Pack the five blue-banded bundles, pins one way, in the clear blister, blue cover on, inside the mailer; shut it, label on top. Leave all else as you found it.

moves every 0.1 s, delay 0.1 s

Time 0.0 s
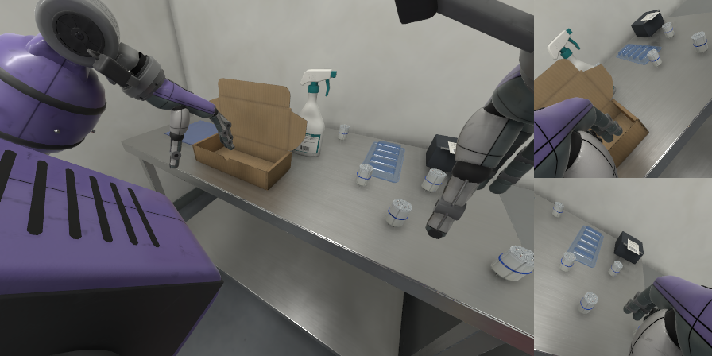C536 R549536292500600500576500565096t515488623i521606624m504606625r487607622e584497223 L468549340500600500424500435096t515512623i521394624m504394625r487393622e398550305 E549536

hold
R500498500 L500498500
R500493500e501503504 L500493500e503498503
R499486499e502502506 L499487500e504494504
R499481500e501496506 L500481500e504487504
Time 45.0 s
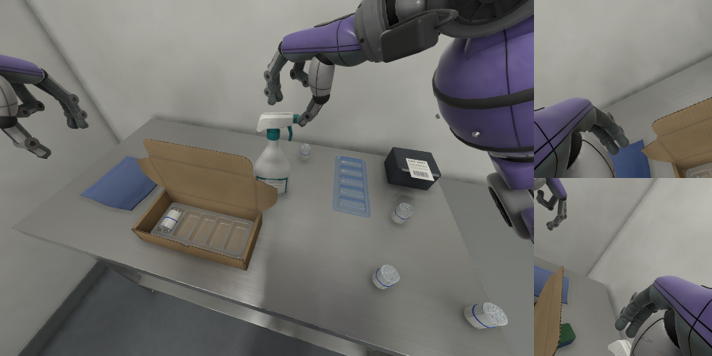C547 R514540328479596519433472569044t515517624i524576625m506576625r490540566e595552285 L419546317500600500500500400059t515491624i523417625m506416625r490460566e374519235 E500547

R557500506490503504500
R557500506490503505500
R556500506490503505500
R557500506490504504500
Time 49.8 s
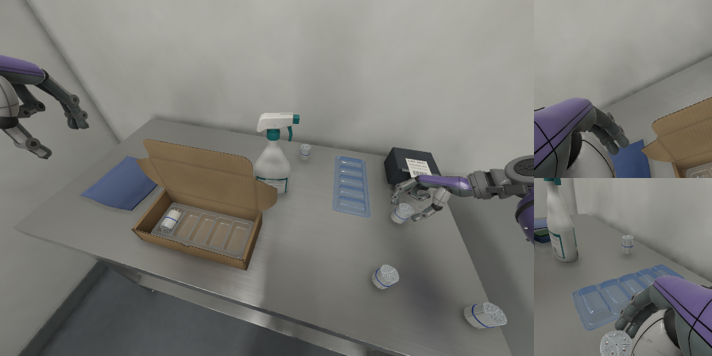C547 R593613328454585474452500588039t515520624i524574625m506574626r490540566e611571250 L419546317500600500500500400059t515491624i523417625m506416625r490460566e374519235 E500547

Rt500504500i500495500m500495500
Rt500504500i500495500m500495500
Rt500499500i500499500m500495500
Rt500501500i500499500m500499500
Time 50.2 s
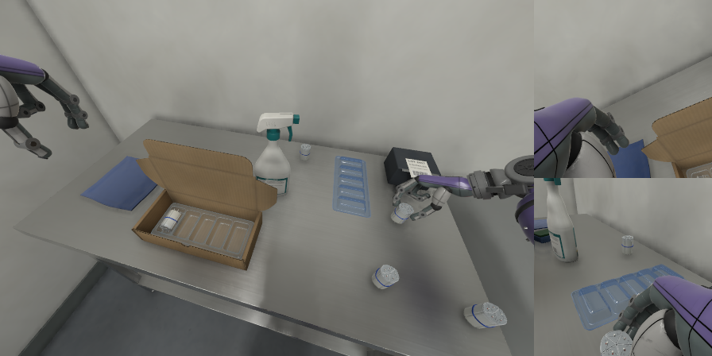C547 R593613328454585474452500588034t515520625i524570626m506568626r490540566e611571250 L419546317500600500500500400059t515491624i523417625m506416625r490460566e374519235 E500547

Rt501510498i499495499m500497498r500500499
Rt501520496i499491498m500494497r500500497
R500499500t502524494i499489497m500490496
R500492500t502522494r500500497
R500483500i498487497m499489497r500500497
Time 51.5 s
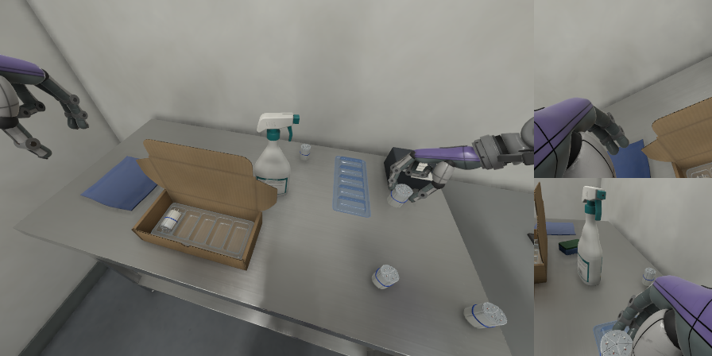C547 R574588325471593479437498578029t515524624i524569626m506567625r490542557e615564248 L419546317500600500500500400059t515491624i523417625m506416625r490460566e374519235 E500547

R451498486508488491500r500501499
R450499485508487491500
R449499485509487491500
R449500486509487490500
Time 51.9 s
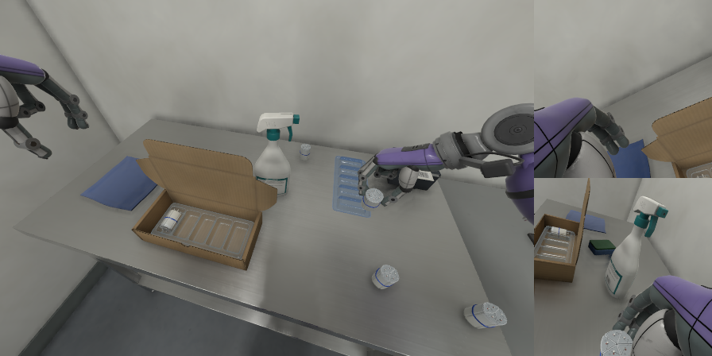C547 R554588319489599487423500564029t515523624i524569625m506567625r490543556e612567253 L419546317500600500500500400059t515491624i523417625m506416625r490460566e374518235 E500547

R450500486509487490500
R450499485509487490500
R450499485509488490500
R451500486509488491500
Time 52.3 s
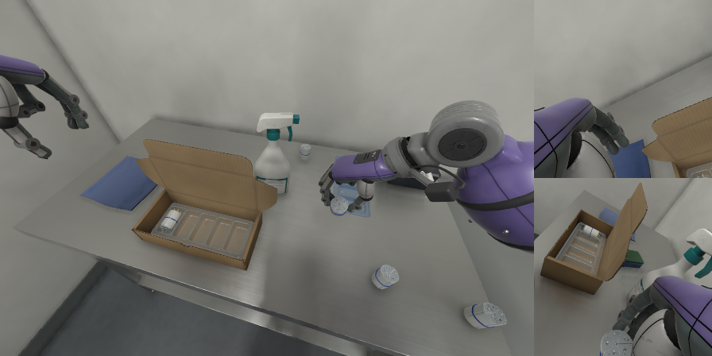C547 R533588313505600500413505549029t515524624i524569625m506567625r490543556e603572264 L419546317500600500500500400059t515491624i523417625m506416625r490460566e374518235 E500547

R450500485509487490500
R451500485508487490500
R452500485508487490500
R450501485509487490500
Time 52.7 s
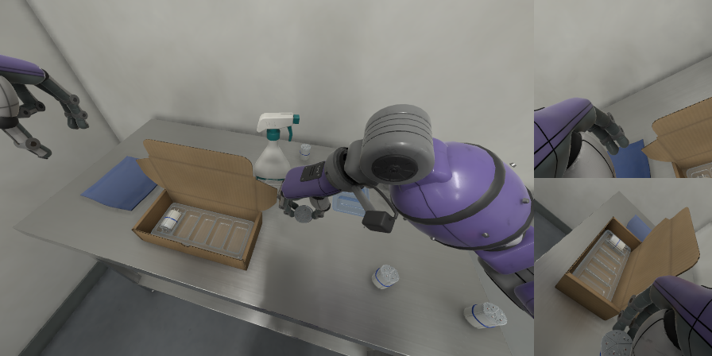C547 R513588308519597515407513534029t515524624i524569625m506567625r490543556e585575280 L419546317500600500500500400059t515491624i523417625m506416625r490460566e374518235 E500547

R451501486509488491500
R452503488509488490500e453487530
R455510494508487490500e458485525
R458518501508487490500e461491516
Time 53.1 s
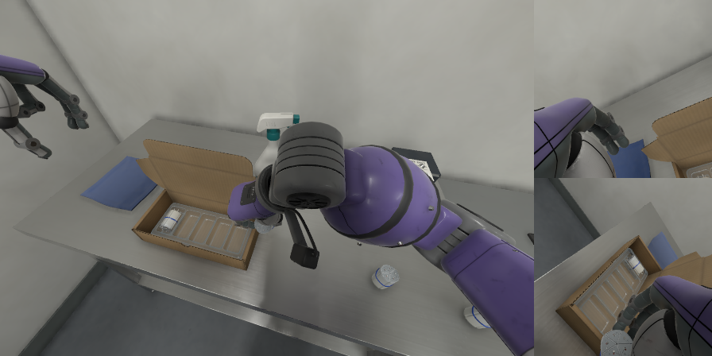C547 R493589303529590532405524519029t515524624i524569625m506567625r490543556e565571292 L419546317500600500500500400059t515491624i523417625m506416625r490460566e374518235 E500547

R464525508507489492500
R471528514507490494500
R481525515505493496500
R488519513503495497500
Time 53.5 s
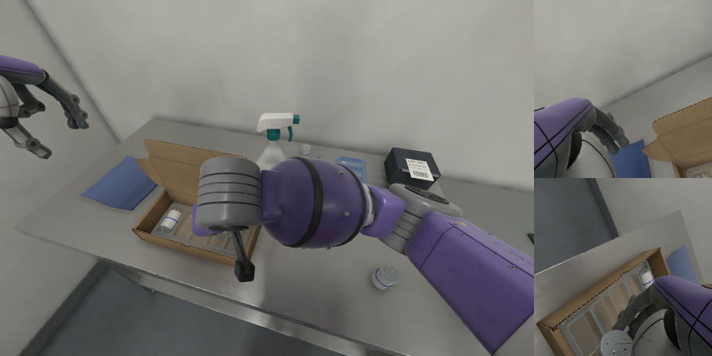C547 R479599308534582545406534507029t515524624i524569625m506567625r490543556e554571294 L419546317500600500500500400059t515491624i523417625m506416625r490460566e374519235 E500547

R495511507
R499504503
hold
hold
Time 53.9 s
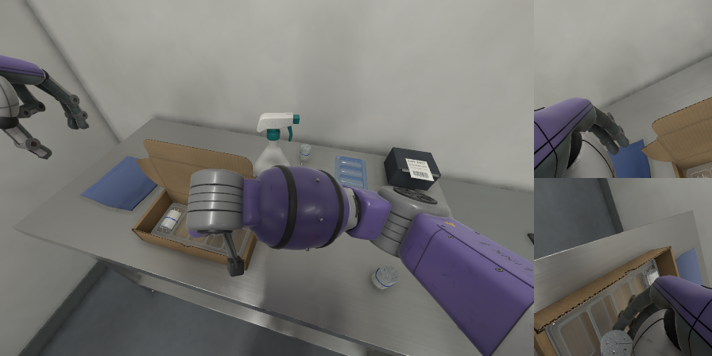C547 R477602310534581548407536505029t515524624i524569625m506567625r490543556e553571294 L419546317500600500500500400059t515491624i523417625m506416625r490460566e374519235 E500547

R502511499
R504521499
R505525499
R504522499
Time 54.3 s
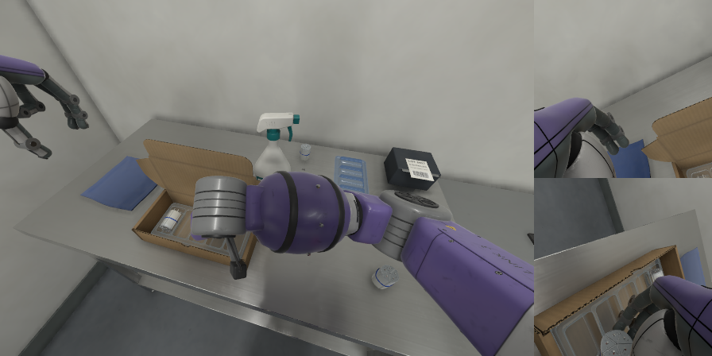C547 R478608310534581548407536505029t515524624i524569625m506567625r490543556e556574292 L419546317500600500500500400059t515491624i523417625m506416625r490460566e374519235 E500547

R503517499
R502511499t504522494
hold
hold
